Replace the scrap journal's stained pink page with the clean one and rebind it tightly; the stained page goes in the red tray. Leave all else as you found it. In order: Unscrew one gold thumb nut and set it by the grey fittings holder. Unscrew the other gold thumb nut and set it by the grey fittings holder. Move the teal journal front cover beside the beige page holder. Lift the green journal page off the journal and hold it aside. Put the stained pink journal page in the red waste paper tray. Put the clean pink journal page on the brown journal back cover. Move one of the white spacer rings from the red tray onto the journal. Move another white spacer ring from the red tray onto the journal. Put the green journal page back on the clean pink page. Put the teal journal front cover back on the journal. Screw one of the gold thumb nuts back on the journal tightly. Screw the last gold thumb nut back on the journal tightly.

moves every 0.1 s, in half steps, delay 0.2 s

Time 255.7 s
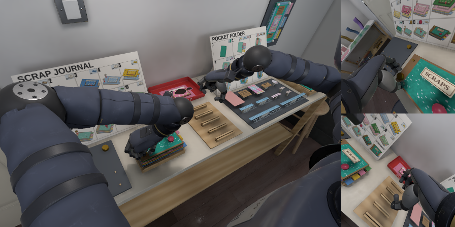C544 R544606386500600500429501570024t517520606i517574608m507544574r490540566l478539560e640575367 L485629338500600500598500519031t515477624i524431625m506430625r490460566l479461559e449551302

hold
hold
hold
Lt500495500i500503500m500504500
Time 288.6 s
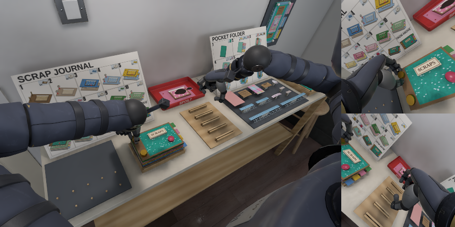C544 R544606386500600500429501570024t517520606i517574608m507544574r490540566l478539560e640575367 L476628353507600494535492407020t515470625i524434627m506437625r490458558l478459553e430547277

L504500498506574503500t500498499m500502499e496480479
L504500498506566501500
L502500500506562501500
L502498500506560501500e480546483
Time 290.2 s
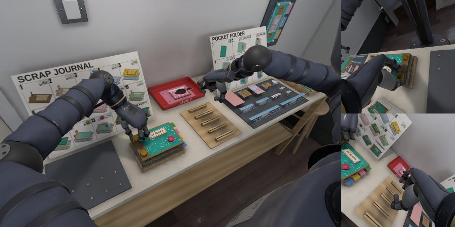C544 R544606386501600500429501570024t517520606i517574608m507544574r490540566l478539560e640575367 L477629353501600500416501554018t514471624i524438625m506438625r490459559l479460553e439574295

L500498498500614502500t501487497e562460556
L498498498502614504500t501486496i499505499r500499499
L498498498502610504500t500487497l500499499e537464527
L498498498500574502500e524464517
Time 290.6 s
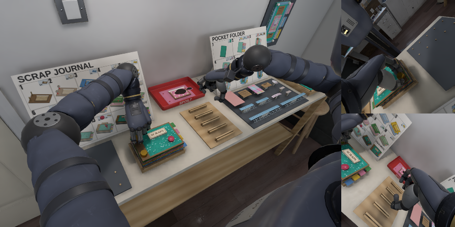C544 R544606386501600500429501570024t517520606i517574608m507544574r490540566l478539560e640575367 L477629353502600500484500599017t515471625i524438625m506439625r490458557l478459552e451568306

Lt499489497i499504499m501502499r499499499
L496500500502506502500t498491498i499504499m501501499
Lt498493498i499502499l501501501
Lt498495498m500500499r500501502l501501502
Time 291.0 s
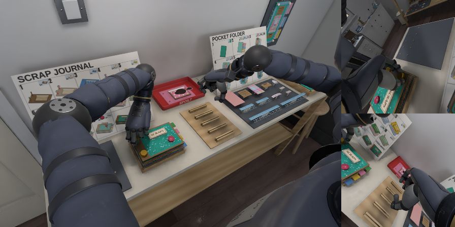C544 R544606386500600500429501570024t517520606i517574608m507544574r490540566l478539560e640575367 L477629353502600499516501599018t516470625i524438626m506439625r490457556l478458551e454564308

L498498498502498504500t499496499i500501500m500501500
L498498498502486502500t500498500i500501500m500501500r500500501l500499500
L498498498500472502500t501500500i500499500m500499500r500499498l500499499
L498498500500440500500t501501500i500498500m500498500
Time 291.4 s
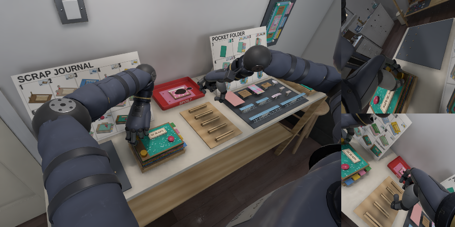C544 R544606386500600500429501570024t517520606i517574608m507544574r490540566l478539560e640575367 L477629353500600500513500599020t515472625i524437626m506438625r490458558l478459553e454564308

L498498500502408500500t501502500i500496500m500496500l500500499e470510478
L496500498500392500500t500503500i500496500m500496500
Re500498500 L498500498500388500500t500505499i500495500m500495500r500501504l501502502e443508453
L498500500500388500500t500503499m500496500l500501503
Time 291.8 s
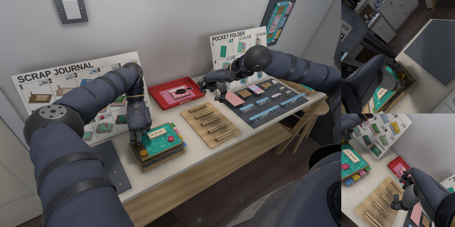C544 R544606386500600500429501570024t517520606i517574608m507544574r490540566l478539560e640575367 L477628353500600500456500590026t515475625i524434626m506434625r490457556l478458551e448567304

Re500500500 L500498500502388500500r500503505l501502506e432498427
L500500500502388500500t500499500r500501505
L500500500500388500500r500501505l500500503e436490412
Re498504500 L498498500500388498500m500499500l500500502e446478411
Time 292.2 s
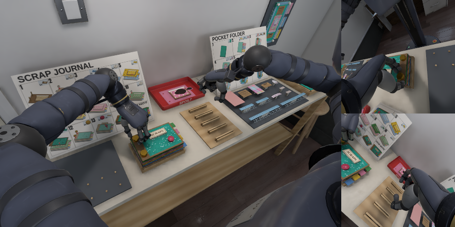C544 R544606386500600500429501570024t517520606i517574608m507544574r490540566l478539560e640575367 L477629353499600500404499529032t515477624i524430626m506431625r490460562l479460556e435567290

L498500498502390498500r500500502l500500502
L500500498502400500500l501501502
L502496500502412500500r500500501e487436456
L502498500502422500500
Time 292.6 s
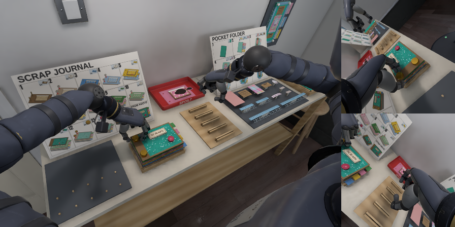C544 R544606386501600500429501570024t517520606i517574608m507544574r490540566l478539560e640575367 L476629353500600499412499453032t515476624i524430626m506430625r490460565l478461559e426561274

L502498500502438500500e511424491
L502500500502450500500
L500500500502456500500
L500500498500458500500
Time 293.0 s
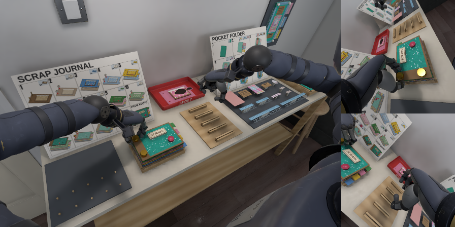C544 R544606386500600500429501570024t517520606i517574608m507544574r490540566l478539560e640575367 L477628353500600500444499417032t515476624i524430626m506430625r490460566l479461560e428545271

L500500498498458500500e519466510
L502500498498452500500e492516497
L500500500500442500500e475556491
L498498504502434500500e476566499
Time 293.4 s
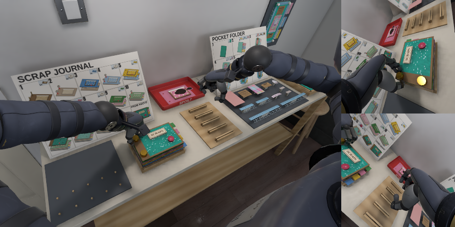C544 R544606386500600500429501570024t517520606i517574608m507544574r490540566l478539560e640575367 L477629352500600499473499404032t515476624i524430626m506430625r490460566l479461560e431539273

L498498504502424500500
L500498502500408500500
L502500500500394500500e540508573
L502500500500388502500
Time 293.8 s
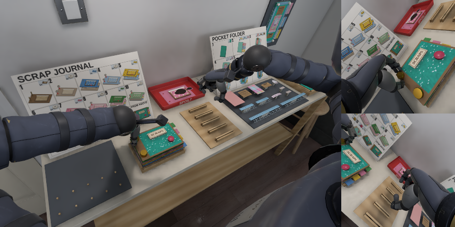C544 R544606386501600500429501570024t517520606i517574608m507544574r490540566l478539560e640575367 L476628353501600499529499404032t515476624i524430626m506430625r490460566l479461560e429549277

L500500502500388502500e560506588
L500502500498390502500e565504582
L500502498498390502500e564506572
L502500498498388500500
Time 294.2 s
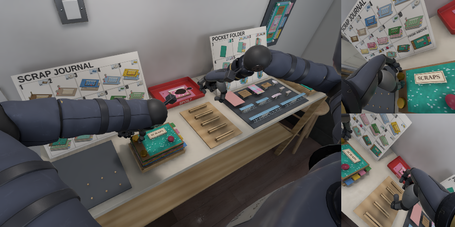C544 R544606386501600500429501570024t517520606i517574608m507544574r490540566l478539560e640575367 L476628353501600500589500455032t515476624i524430626m506430625r490460566l479461560e441550294

L502500500498388500500e552526553
L502502498498388500500e545522542
L502502498498410500500e541502531
L502500500498454500500
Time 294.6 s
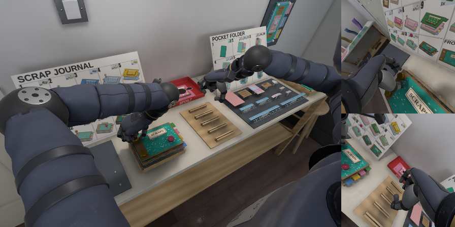C544 R544606386501600500429501571024t517520606i517574608m507544574r490540566l478539560e640575367 L476628353500600500594500535032t515476624i524430626m506430625r490460566l479461560e451555305

hold
L498500498500498500500
hold
hold
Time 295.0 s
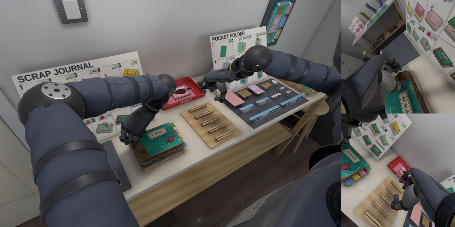C544 R544606386500600500429501570024t517520606i517574608m507544574r490540566l478539560e640575367 L476628353500600500584500554032t515476624i524430626m506430625r490460566l479461560e454554307

Lt500495500i500506500m500504500
hold
L500502500t500495500i500506500m500504500
Lt500501500i500504500m500504500
